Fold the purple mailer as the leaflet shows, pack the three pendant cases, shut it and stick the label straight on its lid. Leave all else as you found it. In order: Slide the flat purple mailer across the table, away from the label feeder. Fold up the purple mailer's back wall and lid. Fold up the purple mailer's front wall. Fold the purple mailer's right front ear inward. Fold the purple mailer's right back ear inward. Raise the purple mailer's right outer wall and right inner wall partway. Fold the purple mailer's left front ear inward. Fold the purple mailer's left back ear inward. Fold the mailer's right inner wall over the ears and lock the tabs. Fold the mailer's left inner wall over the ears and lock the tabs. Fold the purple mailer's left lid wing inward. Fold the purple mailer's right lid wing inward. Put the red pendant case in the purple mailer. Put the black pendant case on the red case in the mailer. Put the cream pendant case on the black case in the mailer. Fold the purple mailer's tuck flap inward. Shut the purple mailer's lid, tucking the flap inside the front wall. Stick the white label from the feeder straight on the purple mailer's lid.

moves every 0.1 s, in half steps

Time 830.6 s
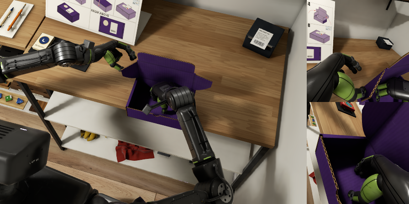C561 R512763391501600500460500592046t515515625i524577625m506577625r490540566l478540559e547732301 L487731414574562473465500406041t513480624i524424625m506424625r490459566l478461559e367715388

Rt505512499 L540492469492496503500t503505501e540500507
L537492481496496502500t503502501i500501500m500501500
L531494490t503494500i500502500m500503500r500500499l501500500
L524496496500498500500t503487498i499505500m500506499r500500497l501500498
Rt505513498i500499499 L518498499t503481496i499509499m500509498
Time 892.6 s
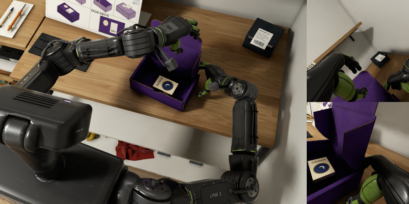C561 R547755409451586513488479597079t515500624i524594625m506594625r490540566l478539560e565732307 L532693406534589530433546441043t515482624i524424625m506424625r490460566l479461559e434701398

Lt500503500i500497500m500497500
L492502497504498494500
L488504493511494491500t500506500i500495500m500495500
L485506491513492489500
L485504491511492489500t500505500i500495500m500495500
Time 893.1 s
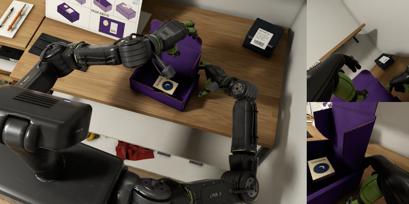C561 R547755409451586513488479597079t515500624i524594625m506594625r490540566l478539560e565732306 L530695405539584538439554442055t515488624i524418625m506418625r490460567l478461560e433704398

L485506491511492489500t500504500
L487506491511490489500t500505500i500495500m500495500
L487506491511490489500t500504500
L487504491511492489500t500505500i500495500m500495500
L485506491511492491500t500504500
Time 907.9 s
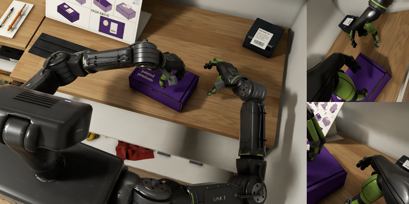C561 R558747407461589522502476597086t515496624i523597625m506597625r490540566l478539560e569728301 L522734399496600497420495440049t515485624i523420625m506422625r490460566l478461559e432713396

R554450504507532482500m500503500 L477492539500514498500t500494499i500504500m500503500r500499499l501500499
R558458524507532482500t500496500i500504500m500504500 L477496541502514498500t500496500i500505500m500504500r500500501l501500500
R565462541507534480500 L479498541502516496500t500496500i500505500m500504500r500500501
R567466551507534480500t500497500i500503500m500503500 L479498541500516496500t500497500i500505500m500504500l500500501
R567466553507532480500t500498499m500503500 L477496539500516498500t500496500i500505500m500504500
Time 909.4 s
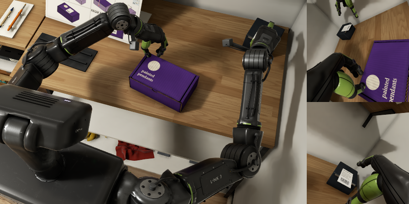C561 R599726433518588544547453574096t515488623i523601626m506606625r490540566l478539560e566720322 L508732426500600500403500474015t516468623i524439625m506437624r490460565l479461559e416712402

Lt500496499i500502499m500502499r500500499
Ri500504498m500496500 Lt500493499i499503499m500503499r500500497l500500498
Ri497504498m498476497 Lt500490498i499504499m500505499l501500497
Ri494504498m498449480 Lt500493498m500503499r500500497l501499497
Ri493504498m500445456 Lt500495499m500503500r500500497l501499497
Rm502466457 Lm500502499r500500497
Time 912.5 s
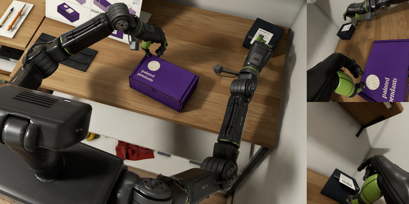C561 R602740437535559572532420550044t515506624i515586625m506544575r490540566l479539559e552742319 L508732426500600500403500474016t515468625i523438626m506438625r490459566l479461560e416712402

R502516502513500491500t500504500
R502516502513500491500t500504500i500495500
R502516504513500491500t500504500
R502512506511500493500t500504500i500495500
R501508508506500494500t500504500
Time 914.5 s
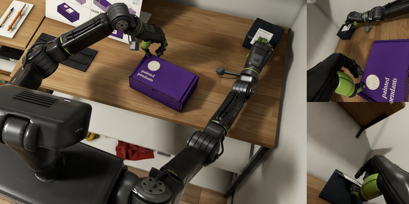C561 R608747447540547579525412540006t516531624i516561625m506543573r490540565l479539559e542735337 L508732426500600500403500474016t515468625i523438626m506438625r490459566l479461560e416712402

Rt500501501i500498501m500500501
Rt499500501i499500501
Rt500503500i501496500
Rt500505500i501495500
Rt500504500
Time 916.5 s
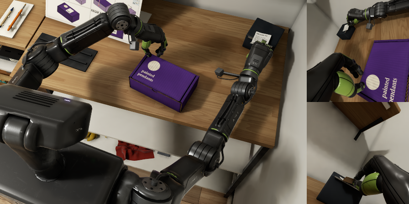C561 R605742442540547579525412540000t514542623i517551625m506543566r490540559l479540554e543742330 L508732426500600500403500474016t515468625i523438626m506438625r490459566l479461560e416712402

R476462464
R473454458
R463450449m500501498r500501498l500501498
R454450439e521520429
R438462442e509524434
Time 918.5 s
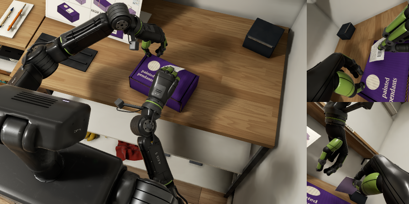C561 R519729404539547579525412540000t515542623i517551625m506545563r490543556l478542551e520767295 L508732426500600500403500474016t515468625i523438626m506438625r490459566l479461560e416712402

hold
R502498500
hold
hold
R494504498507506511500e492502501
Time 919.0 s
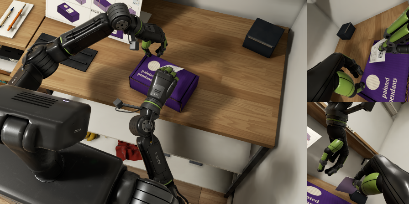C561 R518729404539547579524412540000t515542623i517551625m506545563r490543556l478542551e520767295 L508732426500600500403500474016t515468625i523438626m506438625r490459566l479461560e416712402

R492508495513510521500e484504505
R492514495511510521500e484504503
R492518495509508515500e490502499
R492522493505506508500e505498492
R495528492e511498487 L502500494500502500500
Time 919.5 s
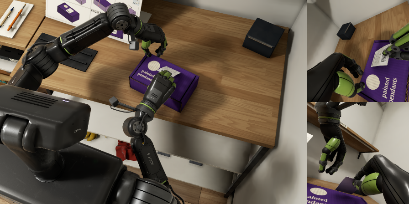C561 R517733403538546580540414530000t515542623i517551625m506545563r490543556l478542551e518768295 L508732426500600500403500474016t515468625i523438626m506438625r490459566l479461560e416712402

R497530492e505502482 L523508480500512500500
R497530492 L545518463500524500500
R497528492 L553524456500526500500
R496524494 L551528455500522500500
R496514496 L541532463500514500500
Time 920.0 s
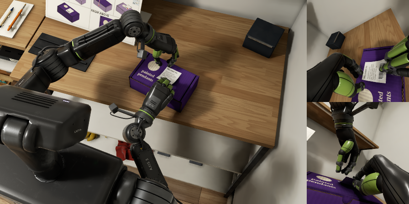C561 R516742401538546580541414530000t515542623i517551625m506545563r490543556l478542551e518768290 L519737418500600500400500492016t515468625i523438626m506438625r490459566l479461560e425714399

L528536474
L515532485
L503524492
L496514498
Lt501501500
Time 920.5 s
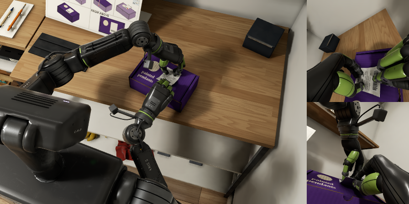C561 R516742401538546580541414530000t515542623i517551625m506545563r490543556l478542551e518768290 L523744414500600500400500494015t514468624i523438626m506438625r490459566l479461560e428717397

L496508500500500500500t502501500
Lt502502500
Rt508532482 Li501500500
Lt503502501
Rt506525488i506472485 L496508500
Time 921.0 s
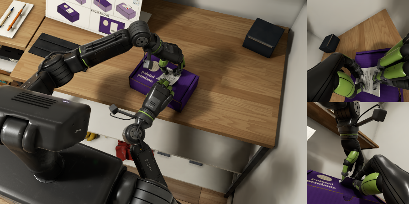C561 R516742401538546580541414530000t515542623i517551625m506545563r490543556l478542551e518768290 L523744414501600500400501494015t514468624i524438625m506438625r490459566l479461560e428717397

R498496500t502509497i502490496 L496512500i500499500
R500494500t500499500i500501500 L496514498
R502494500t500497500i500503500
R502494500t500499500i499500500
R500492500t500499500i499502500 Lt503503501
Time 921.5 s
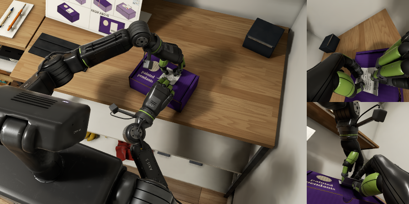C561 R516742402538546580541414530000t514538624i517553626m506545563r490543556l478542551e518768290 L523744414501600500400501494015t515468624i524438625m506438625r490459566l479461560e428717397

R500492500t501495500i499507500m500500502r500499502l500499501
R500496498t501494500m500497504r501497503l501498505
R498498494t501494500m500499507r500498506l500499504
R494498494t502496500m500500504r500499504l501498504
R494498494t502498499m500500503l500499504 Lt503503501m500499501
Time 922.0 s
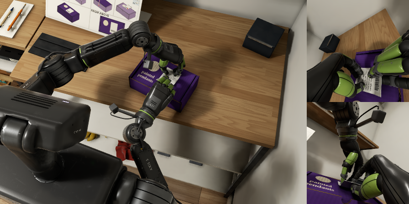C561 R516741401538546580541414530007t514530625i516560626m507543569r490540561l478540555e518768290 L523744414501600500400501494015t515468624i524438625m506438625r490459566l479461560e428717397

Rm500500502r500500502l501499504
R496496496m500500502r500500502
R496496496t502502500m500500502r500500502 Lm500498501
Rt502503500m500500502r500500502l500500501
R496496496t501504500m500500502r500500502
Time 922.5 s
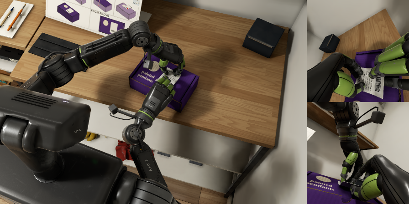C561 R516741401538546580541414530008t515528624i516560626m507543572r490540564l479539559e518768290 L523744414501600500400501494016t515469624i524438625m506438625r490459566l479461560e428717397

Rt501504500m500500502r500500502
R496498496t501504500m500501502
Rt501504500r500500501 Li499499501
R496498496 Lm500497501
Rt500504499
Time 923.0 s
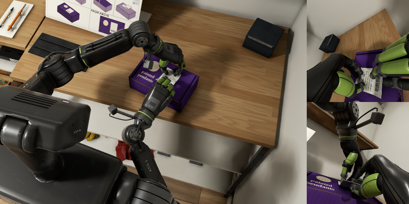C561 R515741400538546580540414530004t516532625i516560626m507544574r490540566l478539559e517768289 L523744414501600500400501494016t515469625i523438626m506438625r490459566l479461560e428717397

Rt499501500
Li500498500
Li501498500
hold
Li501499500
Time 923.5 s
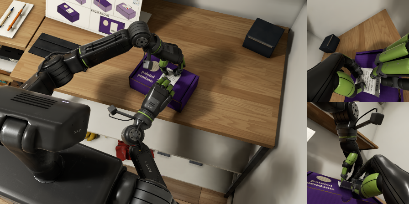C561 R515741400538546580541414530004t515533625i516560626m507544574r490540566l478539559e517769289 L523744414501600500400501494017t516469625i524437625m506438625r490459566l479461560e428717397

Lt501501500
R500498498
R502498498
hold
hold
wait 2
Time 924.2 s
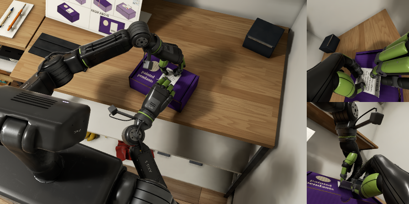C561 R515741400538546580541414530004t515533625i516560626m507544574r490540566l478539559e518768289 L523744414501600500400501494017t516469624i524437625m506438625r490459566l479461560e428717397

R498500498
Lt500500501
R496498498
Li500500501
R498498496 Li500501500
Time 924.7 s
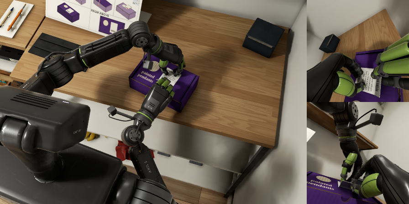C561 R515741399538546580541414530004t515533625i516560626m507544574r490540566l478539559e517769289 L523744414501600500400501494017t516469625i524437626m506437625r490459566l479461560e428717397

Lt500501500
R498500498 Lt499501499
R498500498 Lm500499501
R496500496
R496498496 Lt499500500
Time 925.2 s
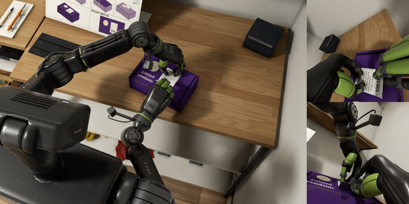C561 R514741398538546580541414530004t515533625i516560626m507544574r490540566l478539559e517769288 L523744414501600500400501494017t515470624i524439625m506438625r490459566l479461560e428717397

R496498496 Lt499499500i500499500
R498498496 Lt500497499i500501499m500501500
R498498496 Lt500493498i499503499m500503499r500500497l500500498
R496498496 Lt500492498l501500497
R496498496 Lt500491498i499503499m500504499
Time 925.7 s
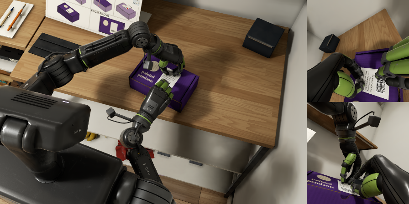C561 R514741398538546580541414530004t515533625i516560626m507544574r490540566l478539559e517769287 L523744414501600500400501494009t515465623i523441624m506440624r490459563l479461558e428717397

Lr500500497l501499497
Lt500497499
Lt500501501i500500501m500500501r500500497l500500498
Lt500503501i501499501m500498501r499500497l500500498
Lt499509502i501495502m500494502r500500505l500501504
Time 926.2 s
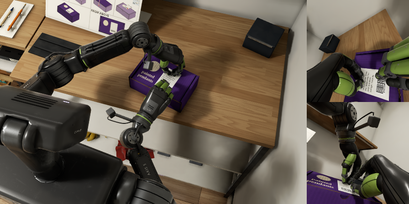C561 R514741397538546580541414530004t515533625i516560626m507544574r490540566l478539559e517769287 L524744414501600500400501494005t516461622i523442624m506442624r490459560l479460554e428718397

L494510502t499509502i501494502m500494502
R503494490t500498500i500503500 L496508502t499511502i501492502m500492502
R508488474 L498504502t500511502i501491502m501492502
R521484463t500495500i500505500 L497504508t500510502i501491502m501492503l500500501
R537478460i499504500e541488465 L495504518t500507501i501492501
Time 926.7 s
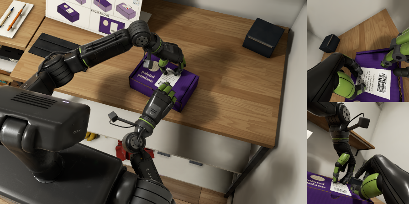C561 R517738392538546580541414530009t515530625i516564626m507544574r490540566l478539559e519768283 L523744415501600500400501494025t515474625i524435626m507434625r491459566l479461560e428717397

R540476469498498498500t500495500i499505500 L487506513m500496502
R535478482496498498500 L479506490t500499500
R526480496496498498500t500495500i500505500 L472508472t500496500i500501500m499499501
R520480501496498496500 L471508462t500495500i499505500m500501501
R520482501496498496500t500494500i500506500 L469508460t500496499i499505499m500502500e470514506
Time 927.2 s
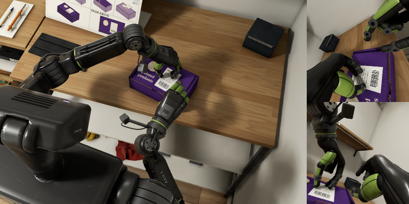C561 R526733389538547580538414534018t515524625i515570626m507544574r490540566l478539559e529765280 L519744410502600500400502494024t515472625i524433626m506433626r491459566l479461560e423720397

R520484501496498498500i500504500 L471506458m500502500
R520482501496498498500t500495500i500505500 L477506460m500502500
R520480501496498498500 L491504463m501502500
R520482503494498498500t500495500i500505500 L504504472
R520482503494498496500 L515502487
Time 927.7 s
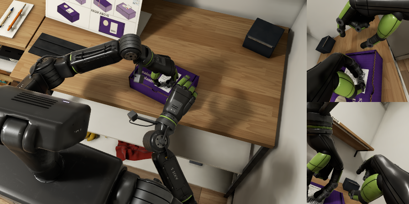C561 R532729390537550578535415538029t515517625i515577626m507544574r490540566l478539559e536762282 L517745402501600500400501494019t515471624i523436625m507438625r491459566l479461560e420722398

R520482501496496496500t500494500i500505500 L522502508m500499501
R522482502496496498500 L522502526t500496499i500501500m500501500r500500499l500500499
R520482501496498498500t500495500i500505500 L521502538t500492498i500503499m499502499r499500497l501500497
R520482503496498498500 L521502542
R520484503496498498500t500495500i500505500 L521502540t500496499i500501500r500500497l501500497
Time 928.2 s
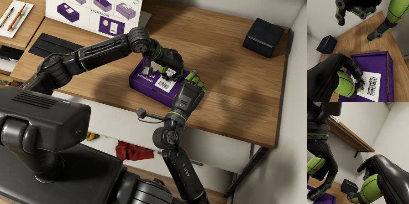C561 R538725391536552577532415543038t515510625i515584626m507544574r490540566l478539559e544758283 L523745409500600500400500494009t516464622i523440623m506441623r490459563l479461557e426719397

R520482503496498496500 L521500540t500500501i500498501m500498501r500500497l500500497
R520482503494498496500t501495500i500505500 L508482533502498498500t500502501
R518482503494498498500 L485450519502494498500t499503501r500499498l500499499
R512484501496498498500 L453430511502490494500m500498501
R502490498 L425440507503486492500t499504501i500497501m500497501r500500502l500500502
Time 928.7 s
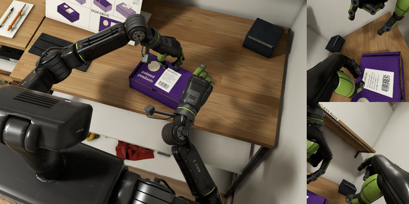C561 R543721392536555576529416547046t516505625i515589626m507544574r490540566l478539559e551753285 L520735416503600501401503489014t515466623i523438625m506438625r490459560l479460555e426714399

L405454509503480490500t500508501i500494501m500493501r500501505l500500503
L399462509501478490500t500509501i500493501m500493501l500500503e400510519
L397464511501478490500t500509500i500493500m500493500r500501503l500500503
L397466509501480490500t500506500r500500502
L399466509503480490500t500506500i500495500m500495500
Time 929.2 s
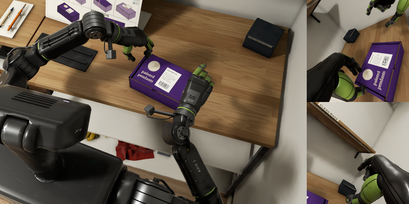C561 R543721392536554576528416547046t516505625i515589626m507544574r490540566l478539559e551753285 L493725418513599505406514470034t515478624i523429625m506429625r490460566l478461559e399717402

L399466509503478492500
L419472508500482494500
L462488503
hold
L502498498
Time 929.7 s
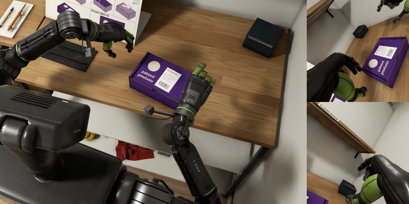C561 R543721392536555576528416547046t516505625i515589626m507544574r490540566l478539559e551753285 L480721420516598507410517461040t515481624i523426626m506426625r490460566l478461559e385717401

hold
hold
hold
hold
hold
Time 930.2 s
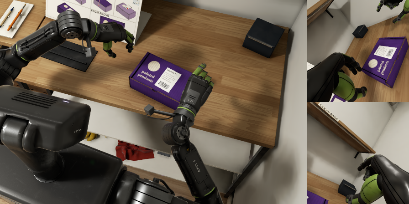C561 R543721392536554576528416547046t516505625i515589626m507544574r490540566l478539559e551753285 L480721420516599507410517461040t515481624i523426626m506426625r490460566l478461559e385717401

hold
hold
hold
hold
hold
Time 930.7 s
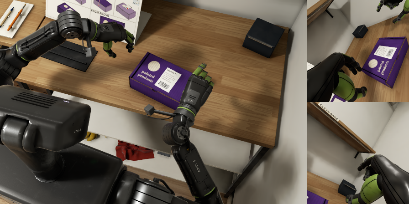C561 R543721392536554576528416547046t516505625i515589626m507544574r490540566l478539559e551753285 L480721420516599506410517461040t515481624i523426626m506426625r490460566l478461559e385717401

done
